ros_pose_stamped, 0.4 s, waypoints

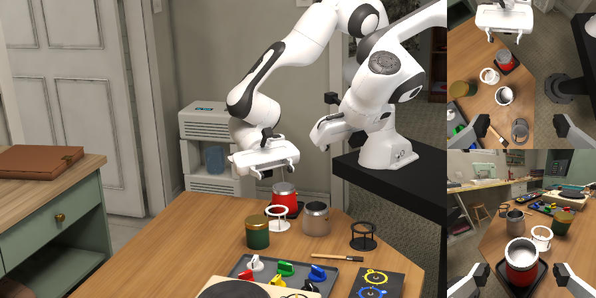R 631 -168 101, 14 96 -25, 99 -15 -1, 80. L 581 58 242, -3 -57 -82, -100 6 0, 80. Camera 1516 1182 789, -44 -82 -35, -87 50 -7
right_pose: {position: {x: 0.6310, y: -0.1681, z: 0.1011}, orientation: {x: -0.601, y: -0.514, z: -0.462, w: 0.401}}
right_gripper: {position: 0.0798}
left_pose: {position: {x: 0.5808, y: 0.0576, z: 0.2422}, orientation: {x: 0.653, y: -0.696, z: 0.205, w: 0.218}}
left_gripper: {position: 0.0798}

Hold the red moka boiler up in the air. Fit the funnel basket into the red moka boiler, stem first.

right_pose: {position: {x: 0.6179, y: -0.2003, z: 0.1507}, orientation: {x: -0.667, y: -0.516, z: -0.424, w: 0.330}}
left_pose: {position: {x: 0.5807, y: 0.0574, z: 0.2422}, orientation: {x: 0.651, y: -0.695, z: 0.210, w: 0.221}}
